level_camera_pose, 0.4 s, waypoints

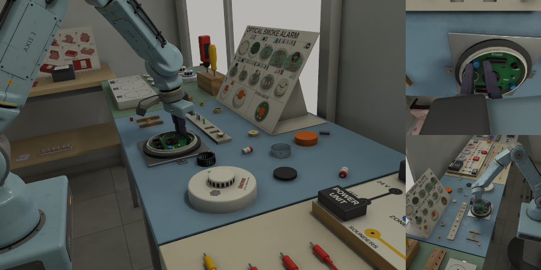R -100 343 902, 9 99 6, 57 0 -82, 17. Base. Camera 384, -4 38 92, 100 9 0
R475586476509599506557500418017 B500500500

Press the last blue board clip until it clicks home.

R476584475506600505557500418017
